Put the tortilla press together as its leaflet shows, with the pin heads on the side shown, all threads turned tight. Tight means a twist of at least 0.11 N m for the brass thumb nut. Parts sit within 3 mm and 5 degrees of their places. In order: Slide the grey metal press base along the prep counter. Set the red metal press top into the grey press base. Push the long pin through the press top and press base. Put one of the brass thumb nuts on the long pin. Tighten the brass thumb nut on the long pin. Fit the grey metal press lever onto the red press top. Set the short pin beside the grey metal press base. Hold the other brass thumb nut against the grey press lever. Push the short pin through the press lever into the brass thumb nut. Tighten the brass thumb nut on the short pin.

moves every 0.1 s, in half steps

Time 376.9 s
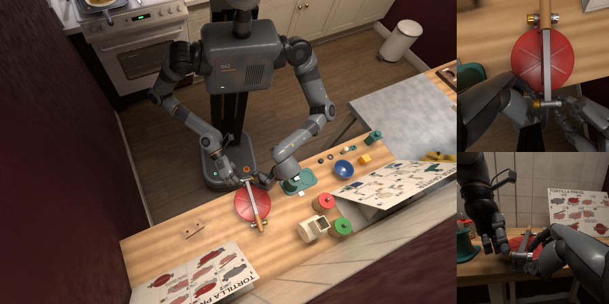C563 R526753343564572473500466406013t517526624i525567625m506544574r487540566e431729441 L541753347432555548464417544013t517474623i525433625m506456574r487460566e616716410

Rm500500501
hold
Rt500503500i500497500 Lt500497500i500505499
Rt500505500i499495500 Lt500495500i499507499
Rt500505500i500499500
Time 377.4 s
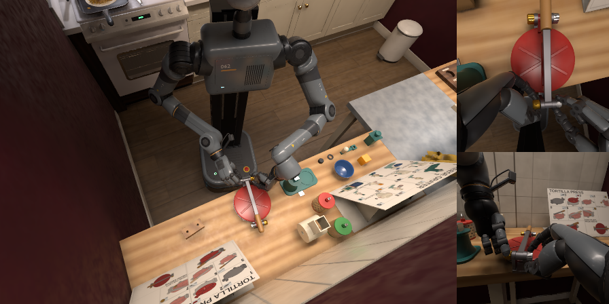C563 R526753343564572473500465406010t517528624i525565625m506544575r487540566e432730442 L541754346432555548464417543009t517472623i525436625m506456575r487460566e616716410

Rt500505500 Lt500496500i500500499
Rt500505500 Lt500496500i500499500
Rt500504500 Lt500496500
Rt500501500i500498500 Lt500499499i500503499
Rt500505498i499492498m500500499 Lt501494498i499510497m500500498r500500498
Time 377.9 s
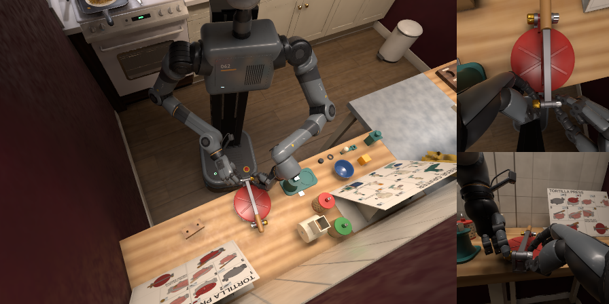C563 R526753343564572473500465406005t517533624i525566625m506544575r487540566e432730442 L541754347432555548464417543005t517467623i525435625m506456574r487460566e616716410

Rt501510496i499486495m500500497r500500497 Lt502489496i499515495m500500497r500500497
Rt502513496i499485495 Lt502486496i499515495m500500497
R500498500504500502500t502513496m500500497r500500497 L500498503494500499500m500500497r500500497
R501496494530502507500t502514496i499486496m500500497r500500497 L501498504468500491500m500500497r500500497
R500496490559502516500m500500497r500500497 L500496507441500484500m500500497
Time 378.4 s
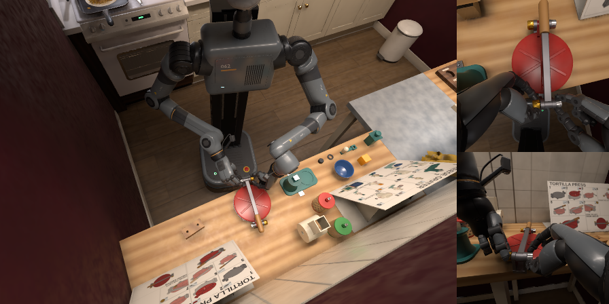C563 R526753342563575479499474403003t516534623i525563624m506544571r487540563e429729436 L540754347433561543462423551003t516466623i525437624m506456570r487459562e617716412

R500498490577500523500t503516495i499486495m500500497r500500497 L499496508423500480500m500500497r500500497
R502500489584498525500m500500497r500500497e512478356 L499498508417500479500e539502573
R503500490584498525500e540486373 L498498511418500481500m500500497r500499497
R501502492580498523500t504516495i499488496m500500497r500501498 L498500511421500481500
R501504492578498521500 L498500511421500481500m500500497r500499498
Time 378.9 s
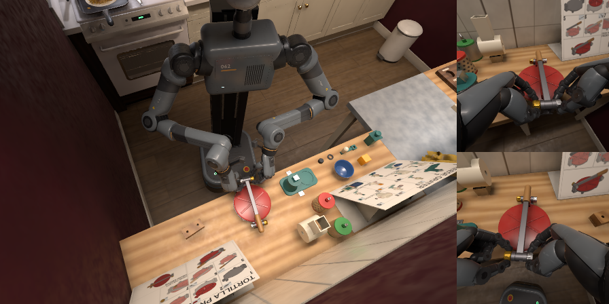C563 R526753341546577544496551414003t516533624i525562624m506544566r487541558e432723400 L540754347448584482453490588004t516467623i525438624m506456565r487459558e624719431

R501504492576498521500 L498502511424500482500e491522579
R501504492573500521500i499487496m500501498r500501499 L498504511428500484500e489518568
R501502494548500514500 L497504510452502489500
R500500503519498506500 L498502507479502496500
hold
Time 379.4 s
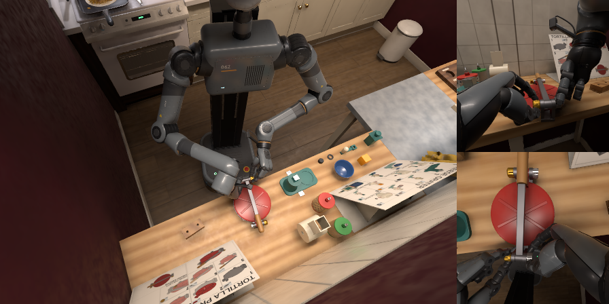C563 R526752340538557573488581443004t515533624i525563625m506545563r487542557e445719384 L540754347456573448455532583004t516467623i525438624m506456564r487458557e622723445

Rt504511496i499491497r500501500
Rt503506498i499495498m500499501r500500501 Lt502488496i499511496m500499500r500499499
R499502506497500500500t501502499i500498499m500500501r500500501 L501498502503500500500t501495499i500505499r500499500
R499502506494500499500t499500500i500499500m500501500r500499500 L501498502506500501500t500501500i500499500m500501500r500501500
R499502508472500493500t499499500i500501500m500501499r500500499 L503496498525500506500m500501500r500501501
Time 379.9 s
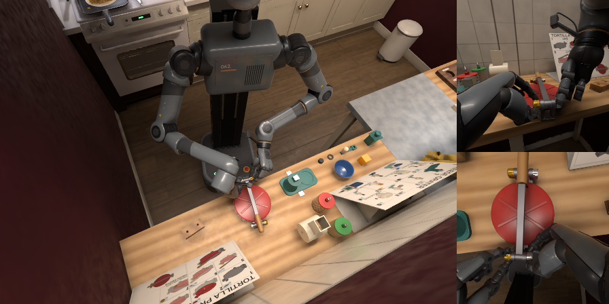C563 R526752341539560570489579439006t516533623i525565625m506546564r487542557e445719385 L540754347455575451454528584006t516468623i525436625m506456564r487458557e622723445

R498500511448500487500t499498500i500501500 L504494492552498513500t500502500i500499500e512486456
R498498511431500481500t500498500i500502500 L504494492568498517500t500502500i500498500e507486440
R498496511426500481500t500497500i500504500 L501496492573500518500t500502500e501488432
R498498511424500479500t500497500i500502500m500499501r500500501 L500500493576502518500t500502500i500499500
R498498511420500477500t501496500i500499500m500499505r500499505 L501500492582502519500i500501500
